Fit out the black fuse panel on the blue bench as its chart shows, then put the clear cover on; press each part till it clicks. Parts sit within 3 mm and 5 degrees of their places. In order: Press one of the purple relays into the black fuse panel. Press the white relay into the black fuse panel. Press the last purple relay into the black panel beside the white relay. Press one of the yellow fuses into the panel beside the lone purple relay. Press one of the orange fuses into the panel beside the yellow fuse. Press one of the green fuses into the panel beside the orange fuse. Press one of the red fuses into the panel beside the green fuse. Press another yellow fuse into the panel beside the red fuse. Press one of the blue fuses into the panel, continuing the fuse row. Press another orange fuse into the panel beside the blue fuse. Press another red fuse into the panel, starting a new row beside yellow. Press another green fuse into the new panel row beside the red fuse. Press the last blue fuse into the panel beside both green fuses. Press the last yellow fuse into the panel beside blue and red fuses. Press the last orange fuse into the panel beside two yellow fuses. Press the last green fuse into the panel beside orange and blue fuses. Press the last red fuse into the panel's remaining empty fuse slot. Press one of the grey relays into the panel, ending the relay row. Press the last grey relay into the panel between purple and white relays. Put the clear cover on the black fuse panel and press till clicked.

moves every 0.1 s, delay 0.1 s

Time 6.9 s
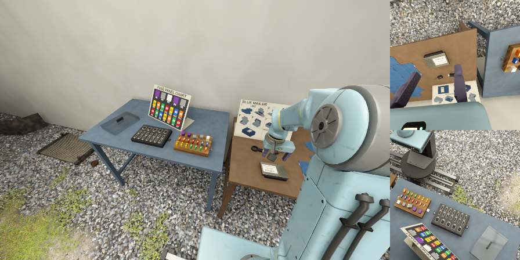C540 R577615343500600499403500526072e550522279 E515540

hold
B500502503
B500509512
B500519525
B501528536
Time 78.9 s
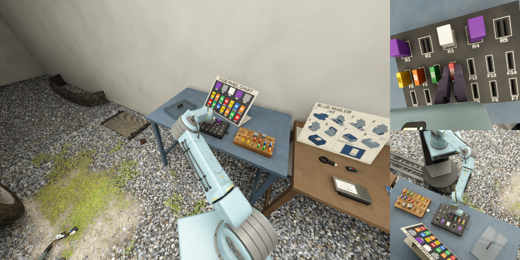C543 R530664449529582549586501449008e487591353 E488543

hold
hold
hold
R501495500
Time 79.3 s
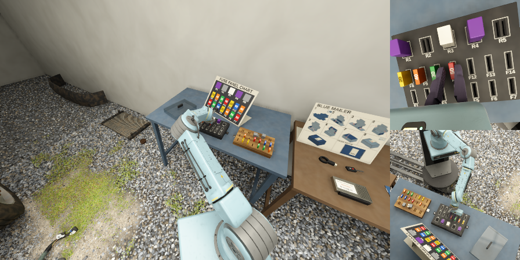C543 R530664449529582549586501449019e487591353 E488543

R502485499
R506479496
R510480491
R519485484
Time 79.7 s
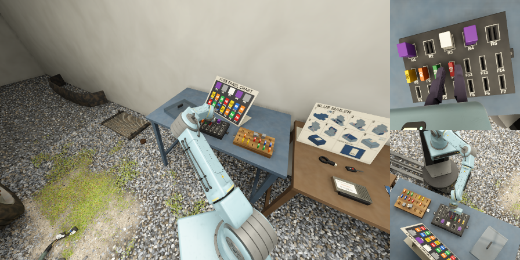C543 R532657447528582549586501449019e488587352 E488543

R529491476
R536496470
R540499467
R540500466
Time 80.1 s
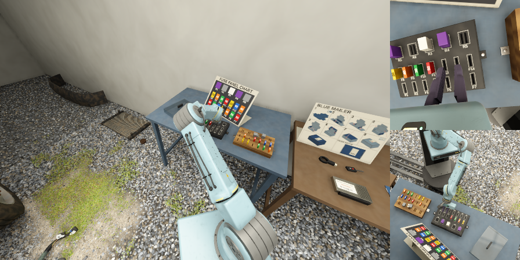C543 R545654436528582549586501449019e492575350 E488543

R540500466
R537500468
R530500475
R526501478
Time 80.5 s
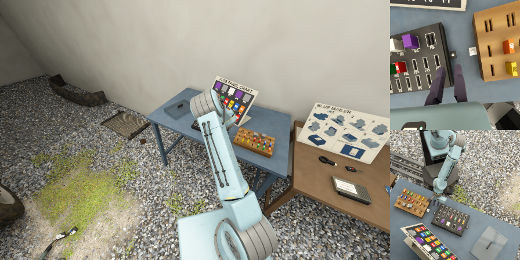C543 R561654423529582549586501449019e508560347 E488543

R526500478e527485496
R527500477
R526501478
R527502478e505500501
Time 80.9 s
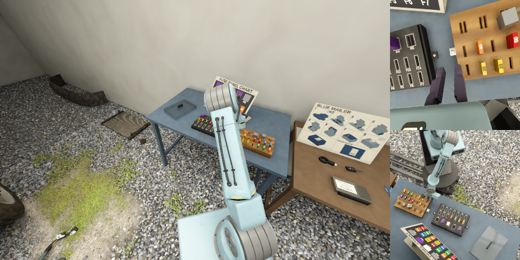C543 R572654413528582549586501449019e520553346 E488543

R526503479
R522505481
R514509488
R508510494
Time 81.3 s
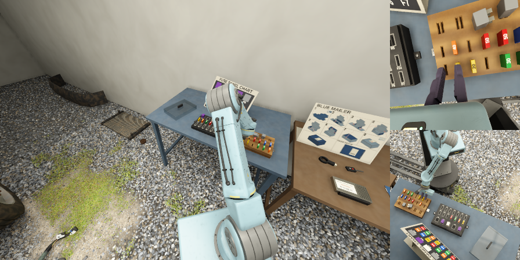C543 R582656405528582549586501449019e521554347 E488543

R503508498
R500505499
hold
R500501500
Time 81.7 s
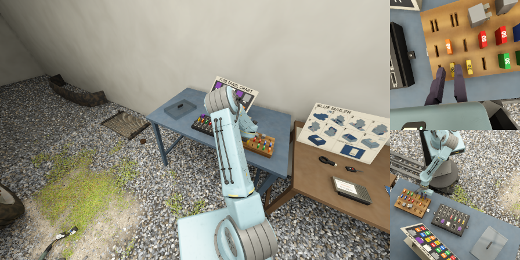C543 R584659403528583549586500449019e521557349 E488543

hold
hold
R500506500
R500511500
R500512500
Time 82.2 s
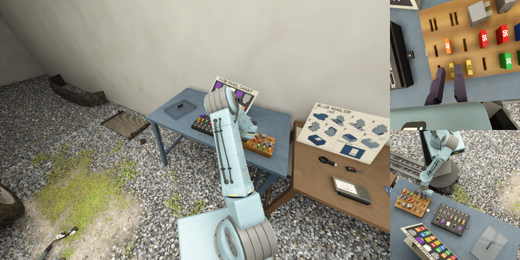C543 R584660404528583549586500449019e521558350 E488543

R500510500
R498507501
R497505502
hold
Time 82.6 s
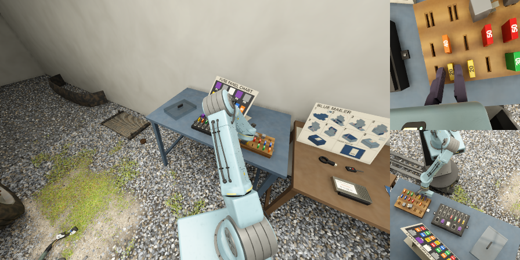C543 R583664404528583549586500449019e519562352 E488543

hold
R500500500500500500481
hold
hold
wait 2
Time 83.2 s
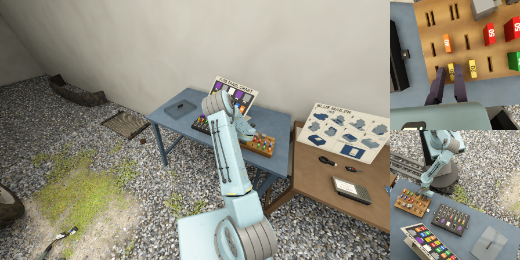C543 R583665404528583549586500449016e519563353 E488543

hold
hold
hold
R500498500
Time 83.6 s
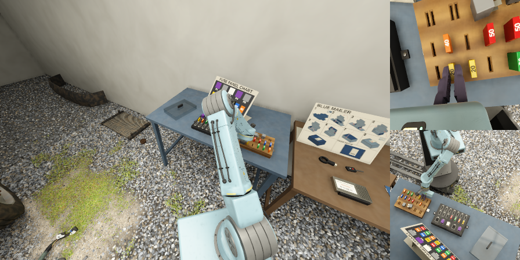C543 R583665404528583549586500449008e519563353 E488543

R500491500
R500483500
R497476502
R493473506
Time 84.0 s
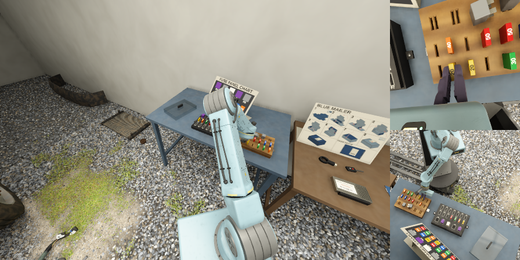C543 R583659404529582549586500449008e520559350 E488543

R485478514
R479487519
R476495522
R477498520e502499499
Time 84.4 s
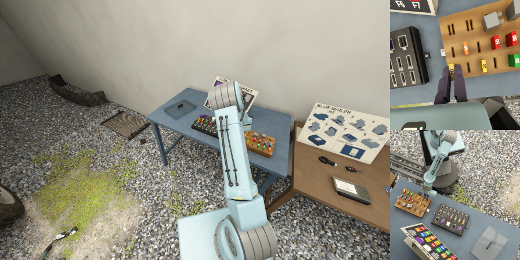C543 R576652410529582549586500449008e523551344 E488543

R477500521e491505503
R475500523e471516507
R471500525e454526509
R468500527e452530508
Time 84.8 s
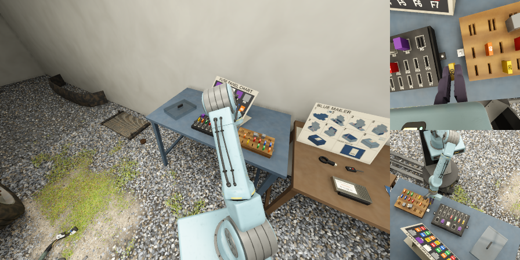C543 R565651420528583549586500449008e518553345 E488543

R465500531e457532507
R463500534e462535507
R461501534
R463502532
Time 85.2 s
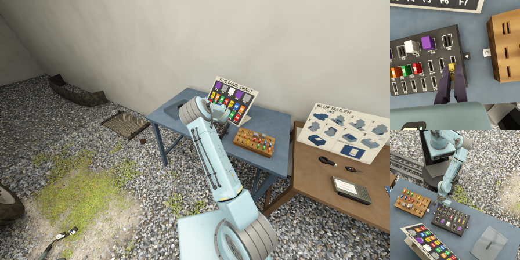C543 R550651434529582549586500449008e499567348 E488543

R472507525
R479512519
R489515511
R495515505
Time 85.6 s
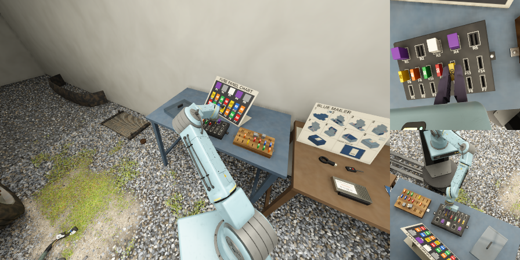C543 R538655444529582549586500449008e490580351 E488543

R499511501
R500507500
R501504499
hold
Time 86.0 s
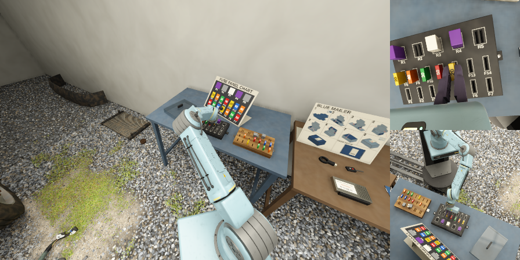C543 R538659445529582549586501449008e490584352 E488543

R500500500
hold
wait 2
R500503500
R500506500
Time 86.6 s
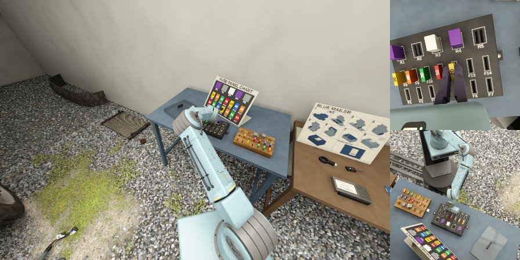C543 R538660445529582549586501449008e490584353 E488543

R500507500
R500508500
R500510500
R500512500
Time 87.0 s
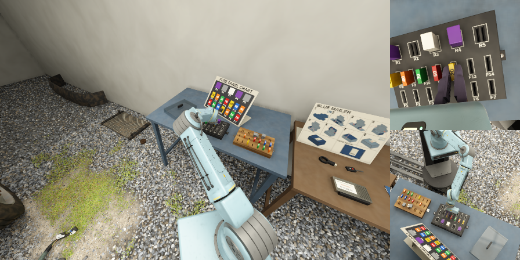C543 R538663445529582549586501449008e490586353 E488543

R500515500
R500519500
R500517499
hold
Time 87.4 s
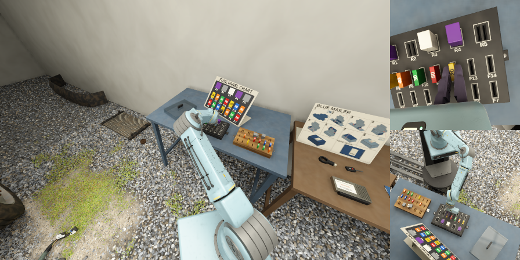C543 R538665445529582550586501449008e490587355 E488543

R500511499
R500505499
R500501499
R500498499
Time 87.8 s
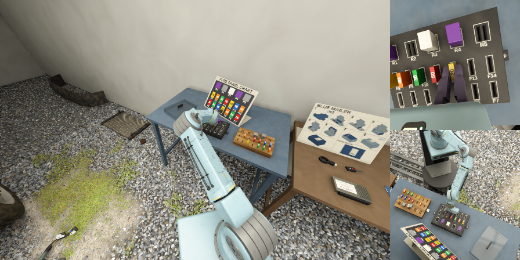C543 R538664445529582550586501449008e490586354 E488543

hold
hold
R500498499499500500511
hold
